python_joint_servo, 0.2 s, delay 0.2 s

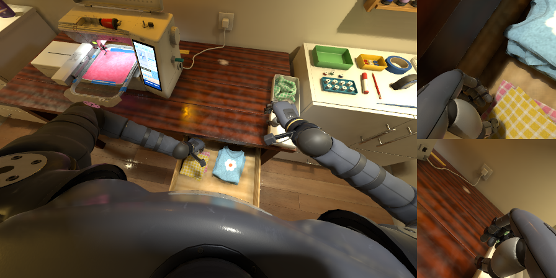R joints 22 58 -50 136 5 -58 59, 464 -161 327, 38 11 -92, 88 27 39, 22, tips 15 28 125, 21 66 125, 4 66 125, -13 66 122, -28 68 109. L joints 52 38 -116 106 2 -51 89, 355 114 55, -10 5 -99, -91 41 11, 27, tips 15 -26 124, 21 -68 125, 4 -68 125, -13 -68 121, -27 -70 110. Torso joints 659. Base. Camera 110 11 802, 41 8 -91, 19 -98 0
right.servo_j([0.381, 1.010, -0.864, 2.378, 0.080, -1.006, 1.026])
right.gripper.move(0.022)
right.move_thumb(0.015, 0.028, 0.125)
right.move_index(0.021, 0.066, 0.125)
right.move_middle(0.004, 0.066, 0.125)
right.move_ring(-0.013, 0.066, 0.122)
right.move_little(-0.028, 0.068, 0.109)
left.servo_j([0.900, 0.667, -2.030, 1.843, 0.032, -0.889, 1.553])
left.gripper.move(0.027)
left.move_thumb(0.015, -0.026, 0.124)
left.move_index(0.021, -0.068, 0.125)
left.move_middle(0.004, -0.068, 0.125)
left.move_ring(-0.013, -0.068, 0.121)
left.move_little(-0.027, -0.070, 0.110)
torso.move(0.659)
base.move(0.000, 0.000, 0.000)

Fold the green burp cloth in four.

right.servo_j([0.380, 1.009, -0.865, 2.377, 0.079, -1.005, 1.026])
right.move_index(0.020, 0.066, 0.126)
left.servo_j([0.880, 0.772, -2.013, 2.082, -0.100, -1.047, 1.588])
left.move_thumb(0.015, -0.025, 0.124)
left.move_ring(-0.012, -0.067, 0.121)
